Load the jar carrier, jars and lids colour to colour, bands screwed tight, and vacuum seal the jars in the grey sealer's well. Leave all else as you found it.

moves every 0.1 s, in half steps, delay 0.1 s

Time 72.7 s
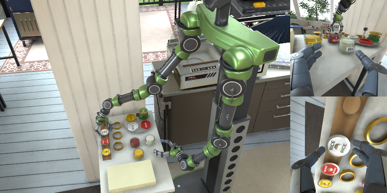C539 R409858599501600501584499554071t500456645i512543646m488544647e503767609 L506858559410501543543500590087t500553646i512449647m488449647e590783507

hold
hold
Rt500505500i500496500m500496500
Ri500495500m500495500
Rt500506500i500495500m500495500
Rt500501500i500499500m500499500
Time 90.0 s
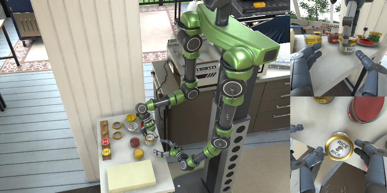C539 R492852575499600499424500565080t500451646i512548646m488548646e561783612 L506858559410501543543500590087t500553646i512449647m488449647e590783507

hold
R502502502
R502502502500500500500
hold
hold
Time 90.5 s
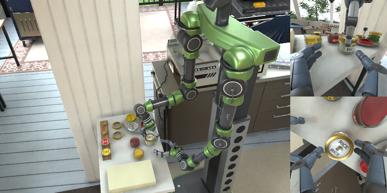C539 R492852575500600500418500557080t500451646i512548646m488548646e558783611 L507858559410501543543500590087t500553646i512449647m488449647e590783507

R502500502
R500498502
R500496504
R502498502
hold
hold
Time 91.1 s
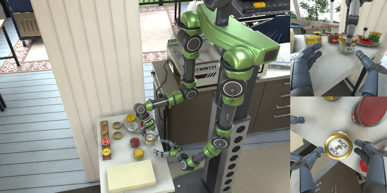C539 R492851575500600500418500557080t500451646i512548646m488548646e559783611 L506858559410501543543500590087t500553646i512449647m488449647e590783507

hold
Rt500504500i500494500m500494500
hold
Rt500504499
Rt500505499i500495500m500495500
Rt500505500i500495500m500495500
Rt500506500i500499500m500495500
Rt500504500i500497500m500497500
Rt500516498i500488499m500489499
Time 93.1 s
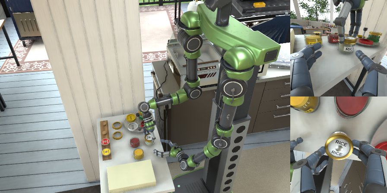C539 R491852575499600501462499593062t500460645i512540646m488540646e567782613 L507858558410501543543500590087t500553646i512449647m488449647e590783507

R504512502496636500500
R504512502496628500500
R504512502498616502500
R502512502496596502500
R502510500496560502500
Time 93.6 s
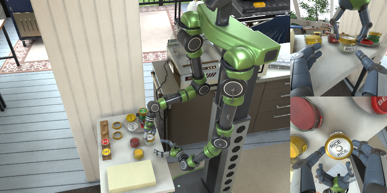C539 R491852575501600501558498581062t500460645i512540646m488540646e579780619 L507858559410501543543500590087t500553646i512449647m488449647e590783507

hold
hold
hold
hold
R504508500t500522495i500481497m500481497
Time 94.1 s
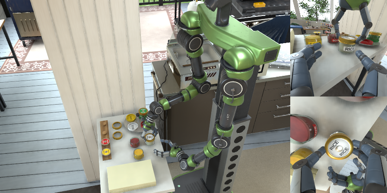C539 R491852575501600500577499564062t500460645i512540646m488540646e581779622 L507858559410501543543500590087t500553646i512449647m488449647e590783507

R504506500t500507500i500494500m500494500
Rt500499500i500501500m500501500
R502504500498496502500t500498500i500502500m500502500
R504504500500470502500t500497500i500503500m500503500
R504504500500438502500t500496500i500504500m500504500
R504502500500408500500t500493500i500506500m500506500
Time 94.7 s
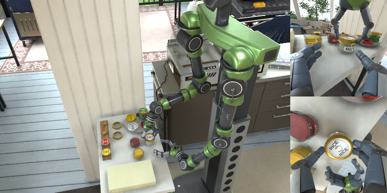C539 R492852575500600501570499571069t500456645i512543646m488542646e581779622 L506858559410501543543500590087t500553646i512449647m488449647e590783507

R502502498500388500500t500493500i500504500
R500500498500374502500t500496500m500503500
R500502498500366502500t500500501
R500500500500362500500
R500500500502362498500
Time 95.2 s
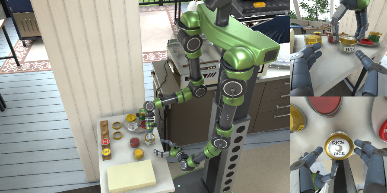C539 R492852575499600501488499599080t500450645i512547646m488547646e574781615 L507858559410501543543500590087t500553646i512449647m488449647e590783507

R502500500502374498500
R502502500502392498500
R502502502500428498500
R502500502500464500500
hold
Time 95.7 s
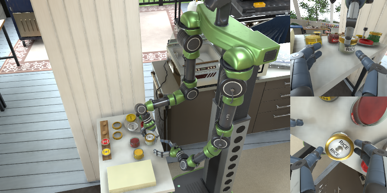C539 R492852575499600500419499559079t500451646i512547646m488547646e560783612 L506858559410501543543500590087t500553646i512449647m488449647e590783507

R502502500
hold
R500502500
R500498502
R500496502
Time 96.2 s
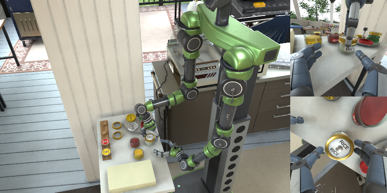C539 R492852575498600500418499557079t500451646i512547646m488547646e559783611 L506858559410501543543500590087t500553646i512449647m488449647e590783507

R500496502
hold
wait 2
Rt500504499i500494500m500494500
hold
Rt500504500
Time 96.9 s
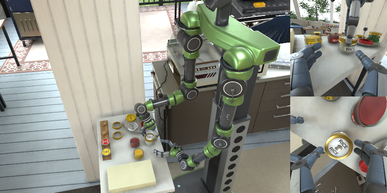C539 R492851576498600500418499557078t500452646i512547646m488547646e559783611 L506858559410501543543500590087t500553646i512449647m488449647e590783507

Rt500505500i500495500m500495500
Rt500505500i500495500m500495500
Rt500505500i500499500m500495500
Rt500509500i500493500m500493500
Rt500521496i500484498m500485498
Rt500531492i500475496m500476496
Rt500531491i500475495m500476495
R502502502t500531492i500473495m500473495
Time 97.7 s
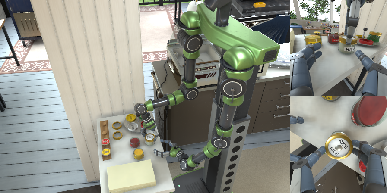C539 R492851576498600500418499557064t500460645i512541646m488540646e560783611 L506858559410501543543500590087t500553646i512449647m488449647e590783507

R502508502
R502510500500512500500
R500512500500540500500
R500512500500574500500
R500512502500606500500
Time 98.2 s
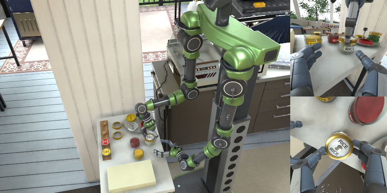C539 R491852575498600501427498568063t500460645i512541646m488540646e560783612 L507858559410501543543500590087t500553646i512449647m488449647e590783507

R502512502500626498500
R502512502498636498500
R502512502498638500500
R502512504498636502500
R504512504498628502500
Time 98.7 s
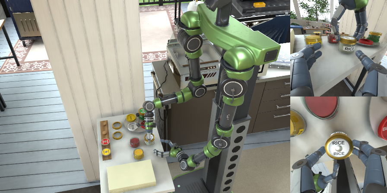C539 R491852575500600503514497599063t500460645i512541646m488540646e573781615 L507858559410501543543500590087t500553646i512449647m488449647e590783507

R504512504498616502500
R504512502498596502500
R502512500498560502500
hold
hold
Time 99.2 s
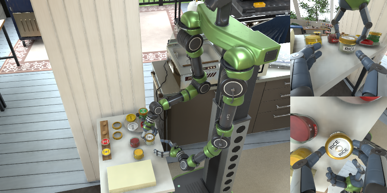C539 R491852576501600502576498565063t500460645i512541646m488540646e580779621 L507858559410501543543500590087t500553646i512449647m488449647e590783507

hold
hold
R504492500
R506474498500494500500
R510464491498472500500
R515464485498448500500
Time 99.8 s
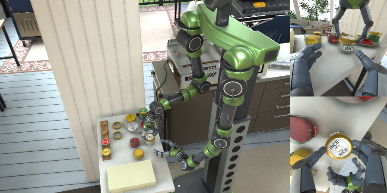C539 R491851576501600502577498564063t500460645i512541646m488540647e581779622 L506858559410501543543500590087t500553646i512449647m488449647e590783507

R521472479498430500500
R523478477500420500500
R523482475498418500500
R521484475498418500500
R521486475498418498500
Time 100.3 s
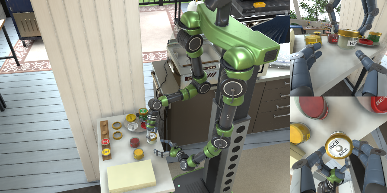C539 R495844571500600502536498593063t500460645i512541646m488540647e580779621 L507858559410501543543500590087t500553646i512449647m488449647e590783507

R523486475500418498500
R523486475500418498500
R523486477498418500500
R523486477498418498500
R525486477500418498500
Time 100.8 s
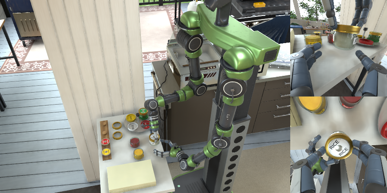C539 R500841566499600501473499596063t500460645i512541646m488540647e573781619 L506858559410501543543500590087t500553646i512449647m488449647e590783507

R523486475500418498500
R523492477500418498500
R519514479498424498500
R515536485500432498500
R510544491500450500500
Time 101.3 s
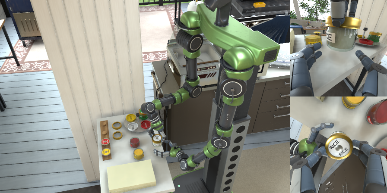C539 R505839560500600500421500561063t500460645i512541646m488540647e565783616 L506858559410501543543500590087t500553646i512449647m488449647e590783507

R504540496500470500500
R502528500500486500500
R502516500500494500500
hold
hold
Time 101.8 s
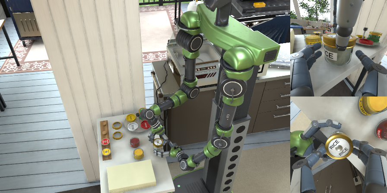C539 R505847559500600500408500540063t500460645i512541646m488540647e561783614 L506858559410501543543500590087t500553646i512449647m488449647e590783507

hold
Lt500496500i500504500m500503500
hold
Lt500496500i500504500m500504500
Lt500495500i500505500m500504500
Lt500495500i500505500
Lt500495500i500505500m500504500
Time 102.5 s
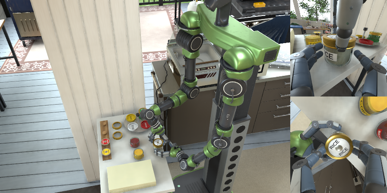C539 R505847559500600500408500540063t500460645i512541646m488540647e561783614 L506858559410501543543500590077t500548646i512454647m488453647e590783507

Lt500495500i500505500m500504500
Lt500495500i500505500m500504500
Lt500495500i500505500m500504500
Lt500495500i500505500m500504500
Lt500495500i500500499m500505500
Lt500501500m500505500
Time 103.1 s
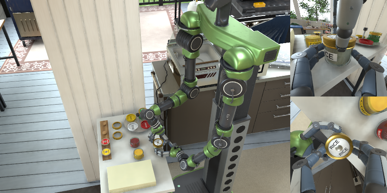C539 R506847559500600500408500540063t500460645i512541646m488540647e561783614 L506858559410501543543500590064t500540646i512460647m488459647e590783507

Lt500495499i500504499m500504499
Lt500483497i500515499m500512498
Lt500471492i500522497m500521496
Lt500468490i500524495m500524495
R502502502500504500500 Lt500468491i500526495m500525495
R502502502500524500500 Lm500526495
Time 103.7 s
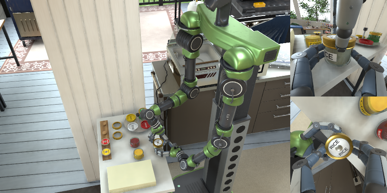C539 R506847559500600500408500540063t500460645i512541646m488540647e561783614 L506858559410501543543500590060t500538645i512461646m488460647e590783507

R502502502500550500500
R502500500500578502500
R500500500500596502500
R500500500500596500500
R502500502498584500500
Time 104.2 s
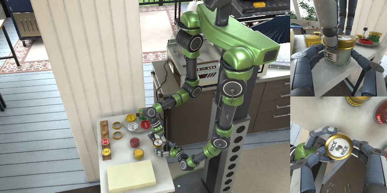C539 R505847559500600500432500573063t500460645i512540646m488540647e566782617 L506858559410501543543501590060t500537645i512461646m488460647e590783507

R502502502498570502500
R502502500500558502500
R500500500500552502500
R500500500500548500500
R500500502498548502500
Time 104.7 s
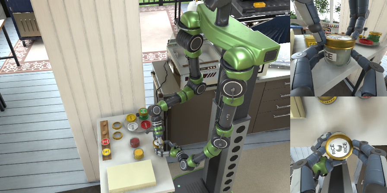C539 R505847559500600500479500598063t500460645i512540647m488540647e574781622 L506858559410501543543501590060t500537645i512461646m488460647e590783507

R502500502500548502500
R502502502500548502500
R502502500500548500500
R500500500498548502500
R500500500498546502500
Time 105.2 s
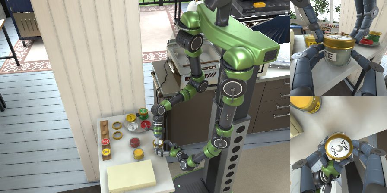C539 R505847559501600501516499599063t500460645i512540647m488540646e577779625 L506858559410501544544501590060t500537645i512461646m488460647e590783507

R500500500498532502500
hold
R502500500500492500500 L502502500500500500500
L500502500500498500500
Lt500471492i500528493m500528494
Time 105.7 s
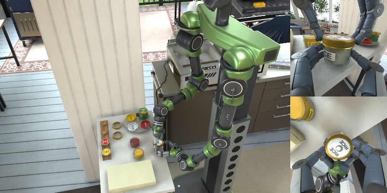C539 R505847559500600500533499594063t500460645i512540647m488540646e578779628 L507858559411501545545501589060t500536644i512460647m488459647e590783507

L502504500
hold
R502500502498508502500
R500500502498522502500
R500500500498534500500
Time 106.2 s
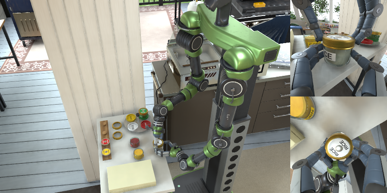C539 R505847559501600501531499595063t500460645i512540647m488540646e578779627 L506858559410501544544502590060t500537644i512460647m488460647e590783507

R500500500498538500500
R500500500498538500500
R502500500500534502500t500530493i500474494m500472494
R500500500500528502500
R502500500498522502500
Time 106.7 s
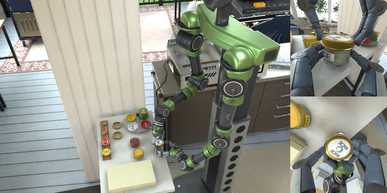C539 R505847559501600501554499584062t500460645i512538646m488541647e578778630 L507858559411501546546502589060t500536644i512459647m488459647e590783507

R502500500498516500500
Lt500473493i500529493m500529493
hold
hold
L502502500500500500500
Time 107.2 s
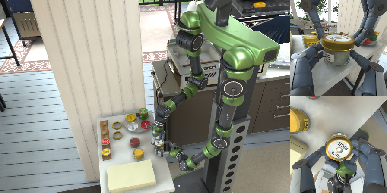C539 R505847559501600501559499581062t500460645i512538646m488541647e578778630 L507858559411501547547501588060t500535644i512459647m488458647e589783507

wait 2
R500500500
Lt500476495i500527494m500527494
Lt500489499i500512499m500512499
Lt500501500i500499500m500499500
Lt500502500i500498500m500498500
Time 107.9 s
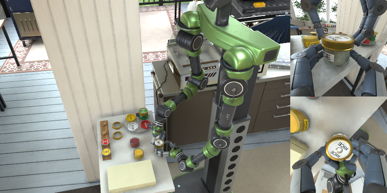C539 R505847559501600501559499581062t500460645i512538646m488541647e578778631 L507858559413500549549501587060t500536644i512459647m488458648e589783507

R500498500 Lt500503500i500498500m500497500
R500488500 L502504500t500504500i500497500m500497500
R500474500 Lt500513501i500491500m500491500
R495454510500504502500 Lt500514501i500489500m500490499
R483434525500510500500 Li500493500m500493499
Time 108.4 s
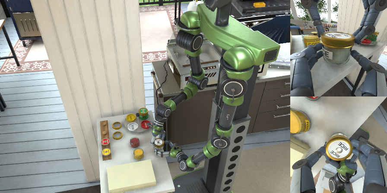C539 R505845559501600500561500580062t500460645i512538646m488541647e578778631 L507858559412501547547501588071t500542644i512454647m488453648e590783507

R465440548500518500500 Li500499500m500499499
R446464571500526500500
R433488588500530500500
R427500594500532500500 Lt500501501
R425504595502534500500
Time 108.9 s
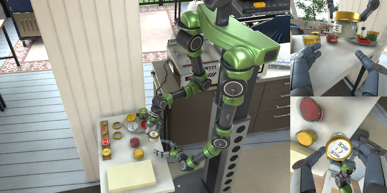C539 R496835570501600499571500570062t500460645i512538646m488541647e583778626 L507858559412501547547501588088t500552645i512448647m488447647e590783507

R425506595502534500500
R424506597502534500500
R424506597502534502500
R424506597502534502500
R425506595502534502500
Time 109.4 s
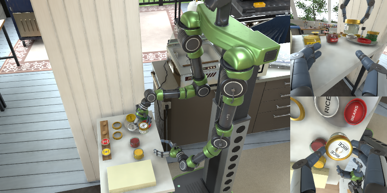C539 R479836592501600499587500549062t500460645i512538646m488541647e579780614 L507858559411501547547501589088t500553646i512448647m488448647e590783507

R427506592502532500500
R431506588502532500500
R446512569500524500500
R470520540500514502500
R489520517
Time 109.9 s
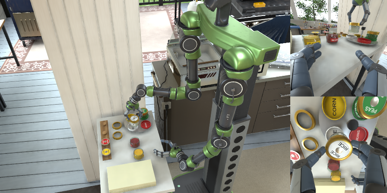C539 R463838611501600499596499526062t500460645i512538646m488540647e565783609 L507858559411501547547501589088t500553646i512448647m488448647e590783507

R500514504502502500500
R502506500
R502504500
hold
hold
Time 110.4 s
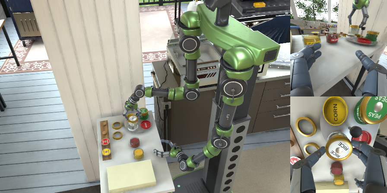C539 R461841614501600500597499524062t500460645i512538646m488541647e564783609 L507858559411501547547501588088t500553646i512448647m488448647e590783507

hold
R498508494
R493518490
R493528490
R496530494
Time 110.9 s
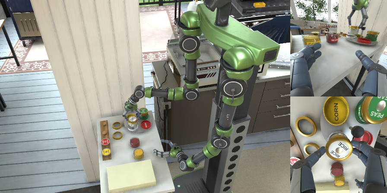C539 R460842613501600500597499524062t500460645i512538646m488540647e563783609 L507858559411501547547501589088t500553646i512448647m488448647e590783507

R500526498
R502522500
R502514500
hold
hold
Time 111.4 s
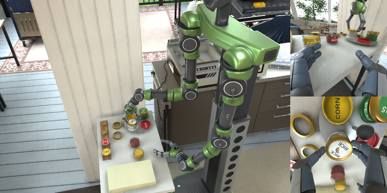C539 R460848612501600500597499524062t500460645i512538646m488540647e562783610 L507858559411501547547501589088t500553646i512448647m488448647e590783507

Rt500523496i500482497m500478496
Rt500508499i500494499m500492499
Rt500499500i500501500m500501500
R502500500t500498500i500502500m500502500
R502484500t500497500i500503500m500503500
R500468496500498502500t500497500i500504500m500504500
R484452473500496502500t500493500i500508500m500507500
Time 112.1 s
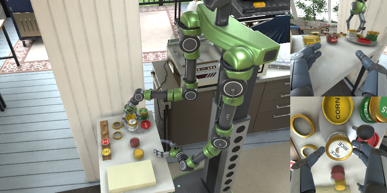C539 R460847612501600500597499524068t500457645i512540646m488543647e562783610 L507858559411501547547501589088t500553646i512448647m488448647e590783507

R465450444500492500500t500494500m500504500
R443470415500488500500
R432496400500486500500t500499501
R426514392500484500500
R425520388500484500500
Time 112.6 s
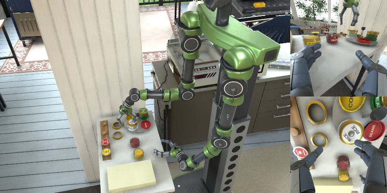C539 R451839600501600500595499530080t500450645i512548646m488548647e553783610 L507858559411501547547501589088t500553646i512448647m488448647e590783507

R425520388500484500500
R425520388500484500500
R425518388500484500500
R425518390500484502500
R427518390498486502500
